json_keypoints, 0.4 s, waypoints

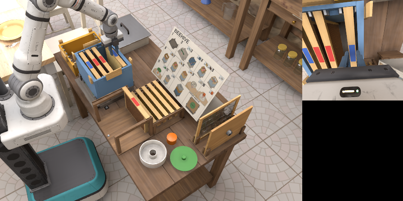R 522 165 240, 1 0 -100, 99 14 1, 22. Base. Camera 226 -966 1288, 25 56 -79, 91 -42 0
{"arm": {"points": [521.2, 164.9, 359.9, 501.0, 161.8, 239.7, 542.8, 167.8, 240.0]}, "base": [0.0, 0.0, 0.000]}

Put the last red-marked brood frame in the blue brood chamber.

{"arm": {"points": [520.1, 164.7, 361.7, 492.5, 160.6, 241.6, 549.2, 168.7, 241.9]}, "base": [0.1, 0.0, 0.000]}
